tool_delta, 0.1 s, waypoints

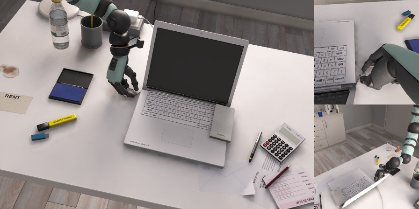R 14 880 844, 56 83 -1, -55 36 -75, 4, tips 15 33 124, 22 60 126, 5 43 74, -11 40 65, -27 37 59. Base. Camera 1628, 8 74 67, 99 -11 0

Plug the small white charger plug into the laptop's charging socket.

R499498500490488493501t500499500i500501500m500500500r500500500l500500499 B500500500
